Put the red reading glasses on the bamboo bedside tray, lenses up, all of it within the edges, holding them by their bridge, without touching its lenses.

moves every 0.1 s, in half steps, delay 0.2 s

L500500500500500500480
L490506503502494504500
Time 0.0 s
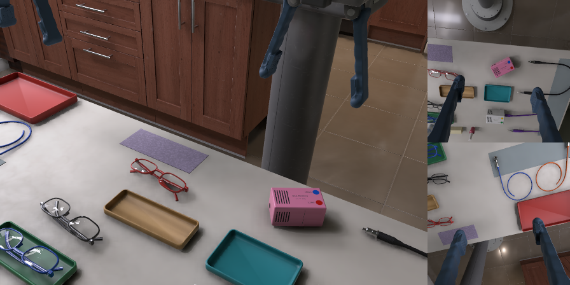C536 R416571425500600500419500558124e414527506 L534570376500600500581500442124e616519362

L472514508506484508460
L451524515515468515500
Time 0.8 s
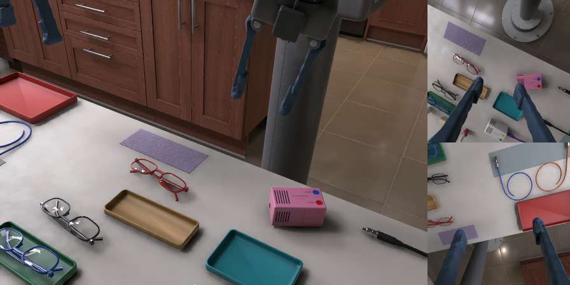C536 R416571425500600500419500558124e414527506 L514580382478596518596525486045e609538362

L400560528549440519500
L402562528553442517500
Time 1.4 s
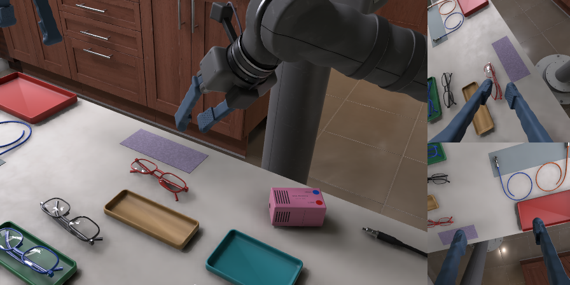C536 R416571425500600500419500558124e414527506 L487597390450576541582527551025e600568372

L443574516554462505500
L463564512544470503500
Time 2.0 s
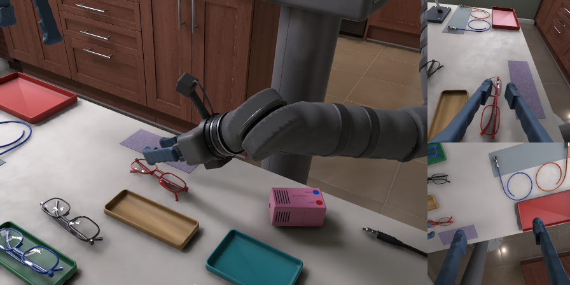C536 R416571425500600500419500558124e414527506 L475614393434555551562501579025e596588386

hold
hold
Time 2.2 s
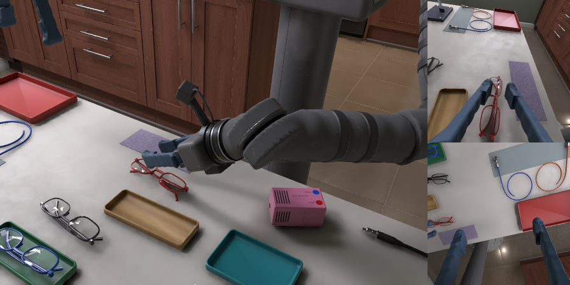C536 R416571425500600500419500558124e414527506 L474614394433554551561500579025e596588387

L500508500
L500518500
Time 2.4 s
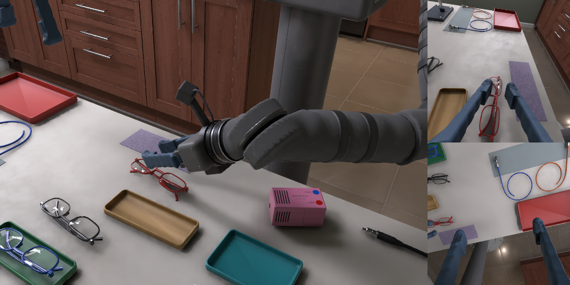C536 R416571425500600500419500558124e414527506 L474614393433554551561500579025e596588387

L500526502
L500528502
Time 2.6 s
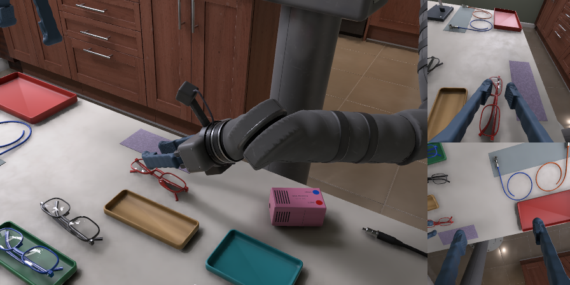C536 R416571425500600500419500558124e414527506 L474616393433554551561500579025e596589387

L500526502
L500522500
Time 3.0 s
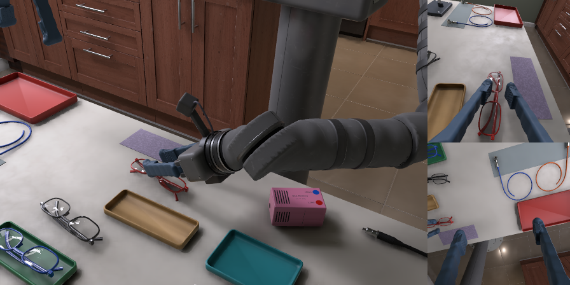C536 R416571425500600500419500558124e414527506 L474621394433554551561500579025e596590389

hold
hold
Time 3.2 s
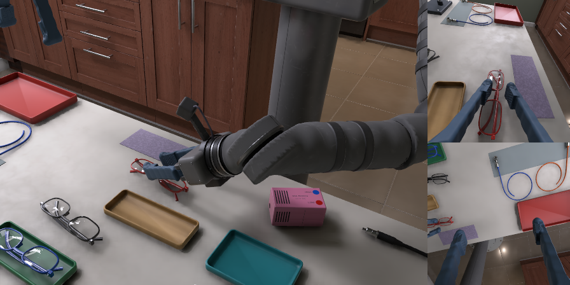C536 R416571425500600500419500558124e414527506 L474622394433554551561500579025e596590389

L500500500500500500475
hold
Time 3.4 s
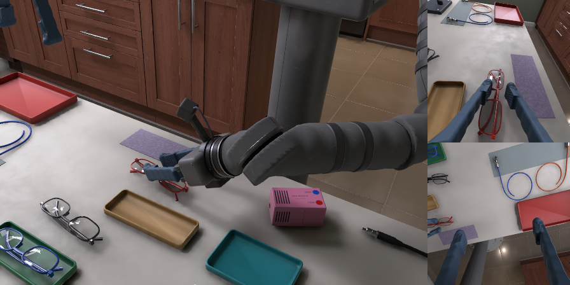C536 R416571425500600500419500558124e414527506 L474622394433554551561500579025e596590389

hold
hold
hold
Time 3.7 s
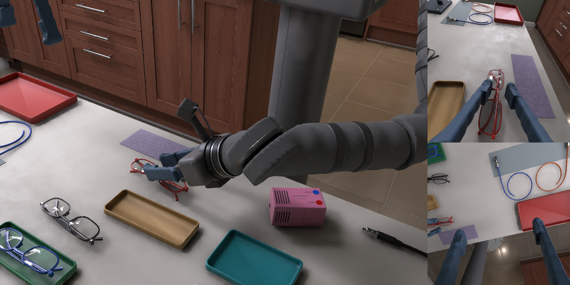C536 R416571425500600500419500558124e414527506 L474622394433554551561500579012e596590389

hold
hold
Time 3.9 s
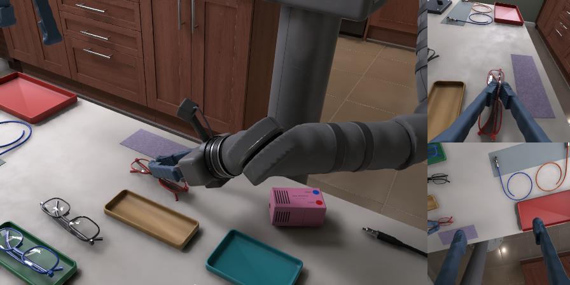C536 R416571425500600500419500558124e414527506 L474622394433554551561500579002e596590389

hold
L500486498
L500470492500498500500
L500452476500494500500
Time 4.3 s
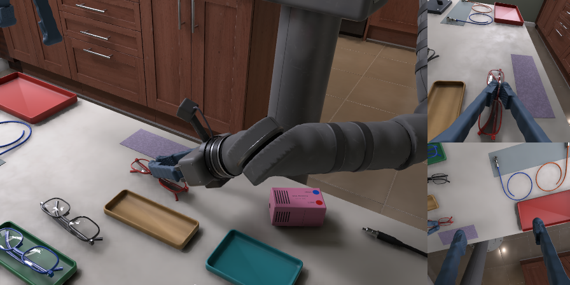C536 R416571425500600500419500558124e414527506 L474621394433554551561500579002e596590389

L499444456500490500500
L500450428500488500500e499478480
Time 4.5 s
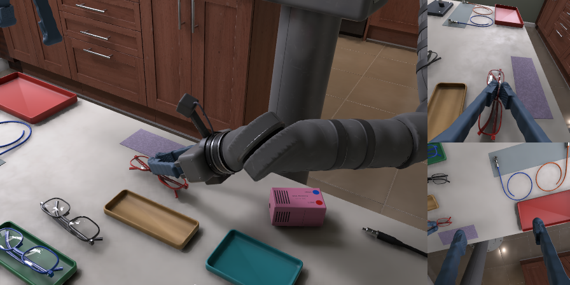C536 R416571425500600500419500558124e414527506 L474617392433554550560500580002e597589387

L498464410502486500500
L500486404502486500500
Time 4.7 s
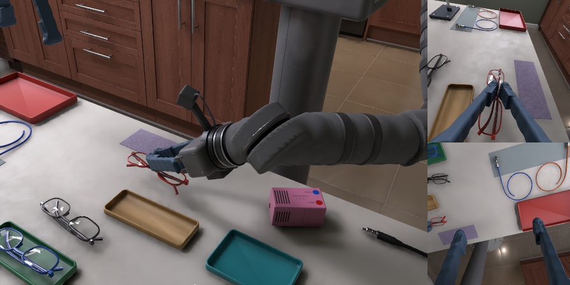C536 R416571425500600500419500558124e414527506 L474612386431554548557500582002e597587385

L499506416500486500500
L500518440
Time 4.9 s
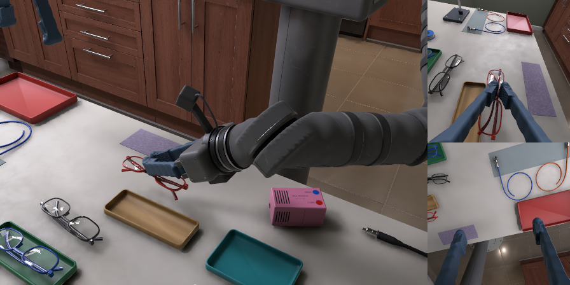C536 R416571425500600500419500558124e414527506 L474610378429554545553499585002e596584384

L500524464498494500500
L501518482
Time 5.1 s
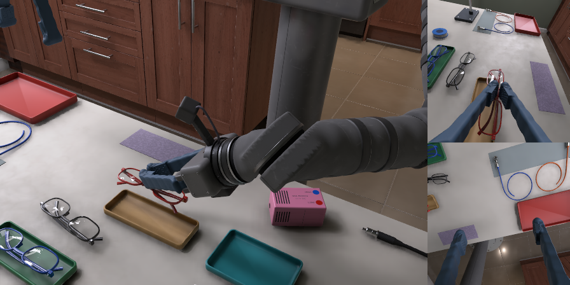C536 R416571425500600500419500558124e414527506 L474612371427554543550499586002e595583383

hold
L500502500500498500500
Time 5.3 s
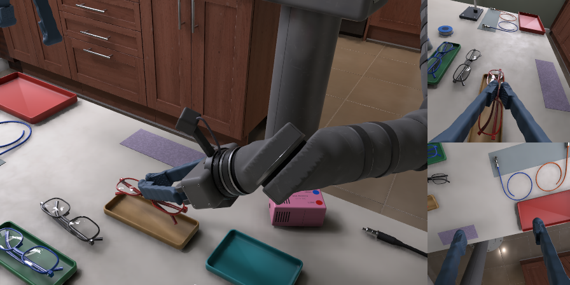C536 R416571425500600500419500558124e414527506 L474614369427554542550500587002e594583383

hold
L500500500
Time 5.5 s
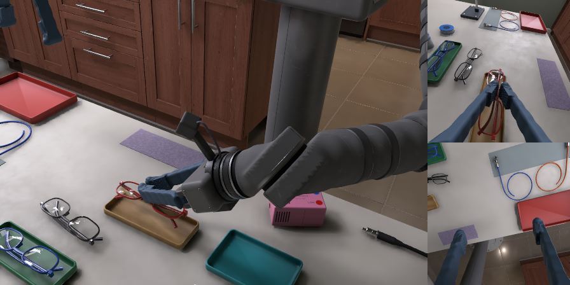C536 R416571425500600500419500558124e414527506 L474614369427554541549500587002e594584383

L500502500
L500510500
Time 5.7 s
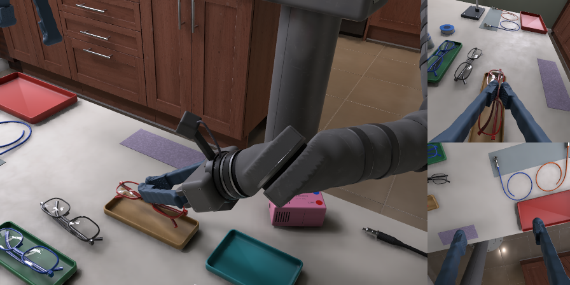C536 R416571425500600500419500558124e414527506 L474614369427554541549500587002e595584383

L500520500
L500528500
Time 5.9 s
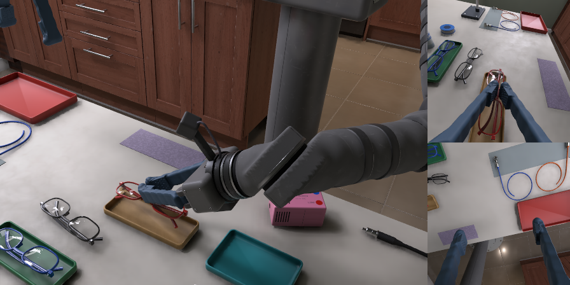C536 R416571425500600500419500558124e414527506 L474615369427554541549500587002e595584383

L500528500
L500524500
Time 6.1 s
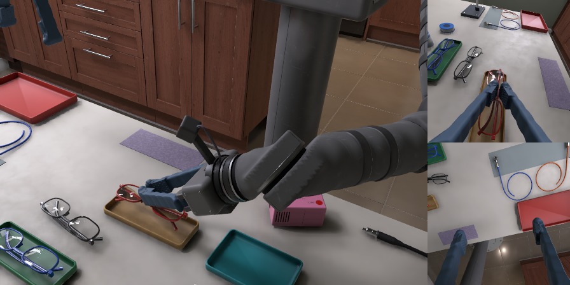C536 R416571425500600500419500558124e414527506 L474617369427554541549500587002e594584384

L500516500
L500510500
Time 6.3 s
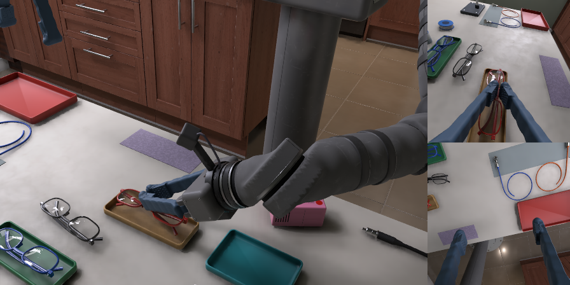C536 R416571425500600500419500558124e414527506 L474619369427554541549500587002e594585384

hold
hold
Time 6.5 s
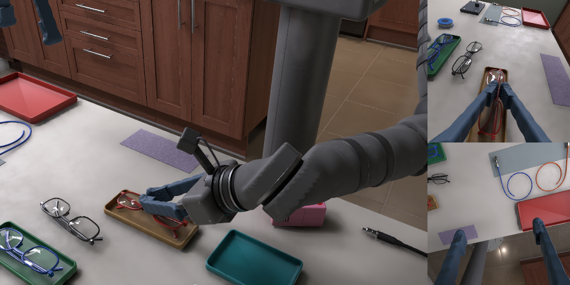C536 R416571425500600500419500558124e414527506 L474620369427554541549500587002e594585385

hold
L500500500500502500510
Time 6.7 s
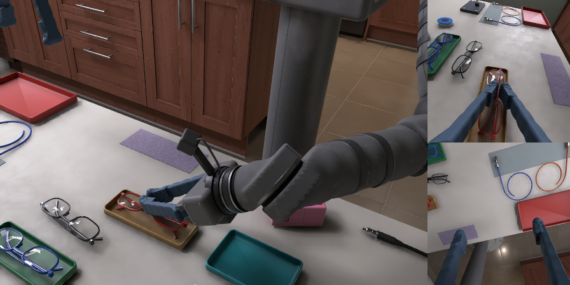C536 R416571425500600500419500558124e414527506 L474621369427554541549500587002e594585385

hold
hold
hold
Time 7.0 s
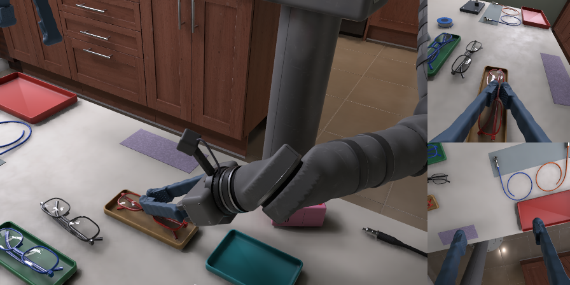C536 R416571425500600500419500558124e414527506 L474621369427554542549500587002e594585384

hold
hold
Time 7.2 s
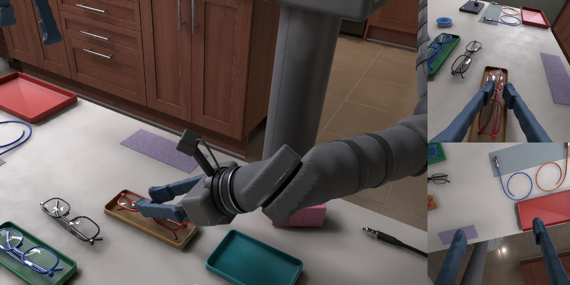C536 R416571425500600500419500558124e414527506 L474621369427554542550500587016e594585384

L500498500
L500486500
L502470500500500500540
L504448498500500500540
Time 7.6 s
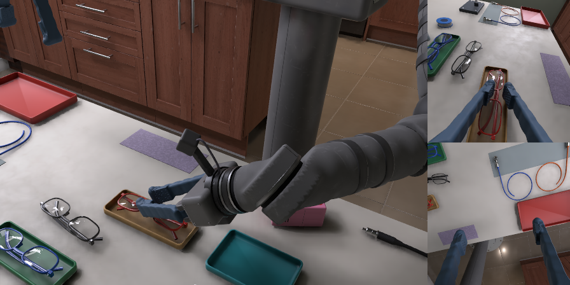C536 R416571425500600500419500558124e414527506 L474620369427554542550500587016e594585384

L510432495500500500540e513484485
L515422491500500500540
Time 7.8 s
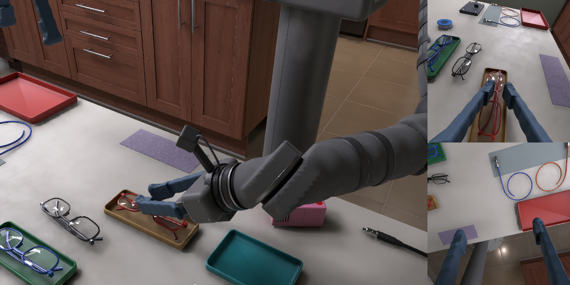C536 R416571425500600500419500558124e414527506 L474617369427554542550500587016e595584383

L523422489500500500533
L529432484
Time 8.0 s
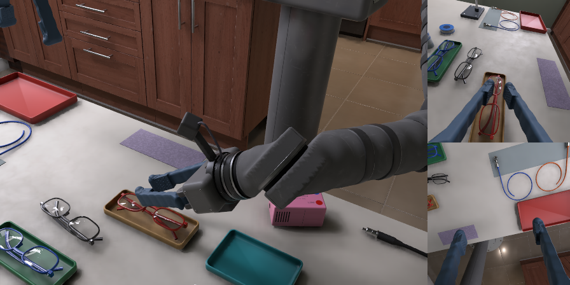C536 R416571425500600500419500558124e414527506 L475611369427554542549500587040e596582382

L529446484
L521468489
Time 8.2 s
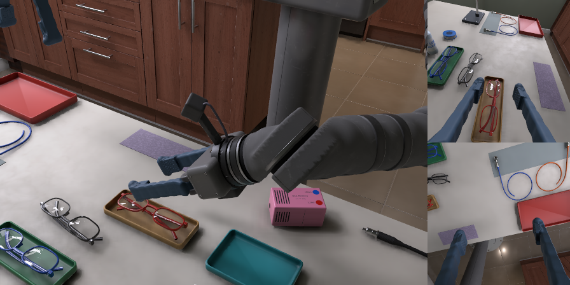C536 R416571425500600500419500558124e414527506 L477604367427554541549500587056e598580379

hold
hold
